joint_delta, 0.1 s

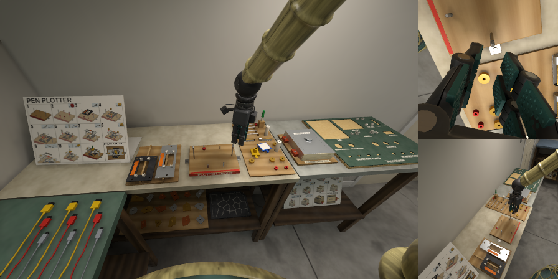R joints 156 2 9 115 -7 -42 -47, 652 -156 135, 0 0 -100, 87 -49 0, 25. Torso joints 529. Base. Head -3 39. Camera 136 -4 549, 78 -4 -63, -5 -100 0

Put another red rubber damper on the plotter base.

R521542460540463516439500 T501 B500500500
